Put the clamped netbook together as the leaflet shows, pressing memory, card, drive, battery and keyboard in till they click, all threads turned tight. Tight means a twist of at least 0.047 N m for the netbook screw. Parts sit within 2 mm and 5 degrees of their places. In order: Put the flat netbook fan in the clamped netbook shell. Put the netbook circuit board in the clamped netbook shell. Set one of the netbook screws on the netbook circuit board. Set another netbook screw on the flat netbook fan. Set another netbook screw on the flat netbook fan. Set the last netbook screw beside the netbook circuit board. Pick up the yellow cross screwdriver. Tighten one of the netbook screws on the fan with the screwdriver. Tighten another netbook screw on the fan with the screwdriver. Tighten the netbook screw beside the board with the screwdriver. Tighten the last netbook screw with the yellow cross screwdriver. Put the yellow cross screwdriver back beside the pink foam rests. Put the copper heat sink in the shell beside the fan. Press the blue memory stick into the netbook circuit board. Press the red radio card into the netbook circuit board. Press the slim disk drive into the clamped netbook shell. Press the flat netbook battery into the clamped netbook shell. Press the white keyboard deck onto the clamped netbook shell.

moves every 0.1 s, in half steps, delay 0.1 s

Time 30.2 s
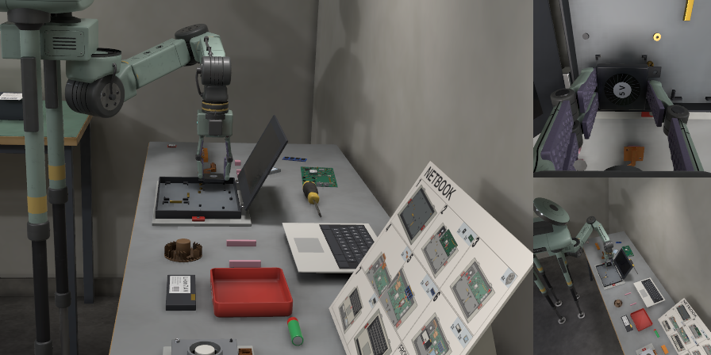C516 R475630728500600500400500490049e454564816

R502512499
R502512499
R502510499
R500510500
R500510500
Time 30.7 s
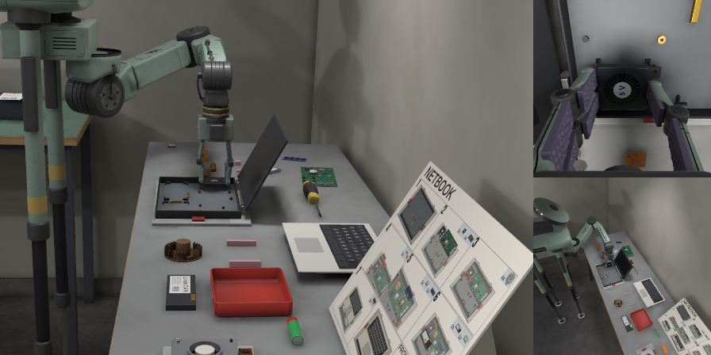C516 R475633728500600500401500490049e455566816

R500510500
R500510500
R500510500
R500500500
hold
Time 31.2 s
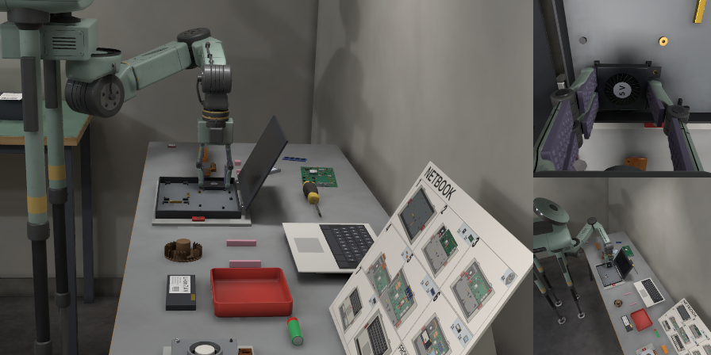C516 R475635728500600500400500490049e456567816

hold
hold
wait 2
R500500500500500500510
R500500500500498500507
hold
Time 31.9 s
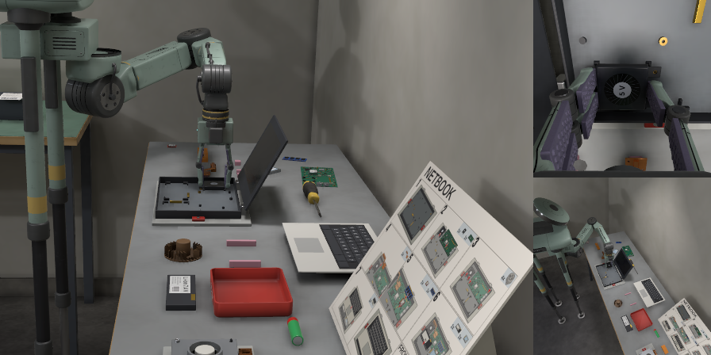C516 R475635728500600500401500490053e456567816

hold
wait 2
R500474503
R500450507
R499446526
R499460547
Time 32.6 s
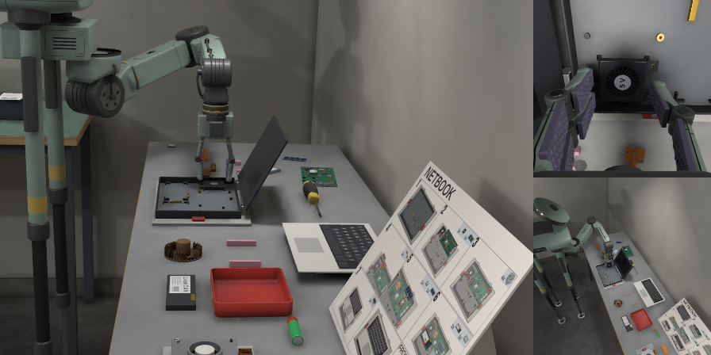C516 R475630729500600500401500489056e454565816

R505476563e441504545
R515494566e445510540
R536500560e461514528
R557500552500502500500e482518516
R582500549e499516506
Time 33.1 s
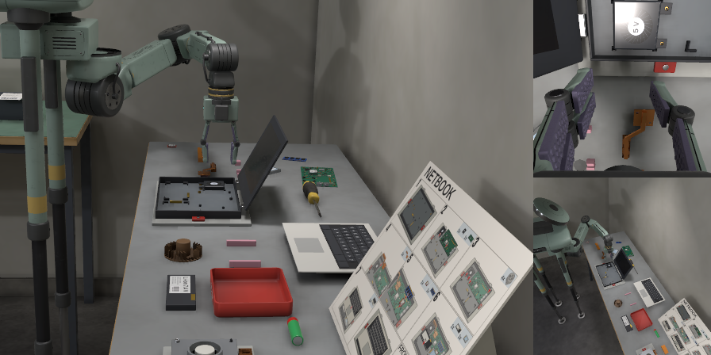C516 R479624744500600500401500489056e441567826

R596502552e510512497
R608500558e519510492
R611500558e525508487
R615500560e530508483
R610500557e535508480
